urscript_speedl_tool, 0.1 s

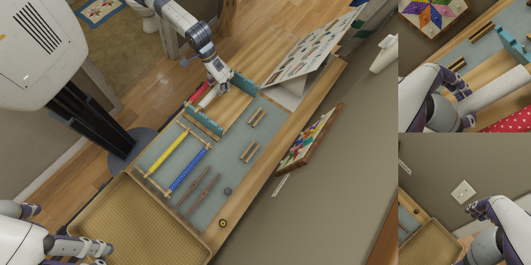R -178 282 -26, 0 100 0, 90 0 -44, 96, tips 15 -12 123, 21 106 124, 4 106 125, -13 107 122, -28 104 102. L 60 686 462, -1 100 -2, -78 0 63, 24, tips 15 -27 124, 24 -65 126, 6 -66 125, -10 -43 56, -22 -41 51. Base. Camera 802, -2 93 37, 100 2 0

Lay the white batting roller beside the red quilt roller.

speedl(in_tool([0.000, 0.000, 0.000, 0.00, 0.00, 0.00]), a=5) # right
rq_move(0) # right
set_thumb([0.000, 0.000, 0.000]) # right
set_index([0.000, 0.000, 0.000]) # right
set_middle([0.000, 0.000, 0.000]) # right
set_ring([0.000, 0.000, 0.000]) # right
set_little([0.000, 0.000, 0.000]) # right
speedl(in_tool([0.002, -0.011, 0.013, 0.00, 0.00, 0.00]), a=5) # left
rq_move(231) # left
set_thumb([0.000, 0.000, 0.000]) # left
set_index([0.000, 0.000, 0.000]) # left
set_middle([0.000, 0.000, 0.000]) # left
set_ring([0.000, 0.000, 0.000]) # left
set_little([0.000, 0.000, 0.000]) # left
set_base([0.000, 0.000, 0.00])
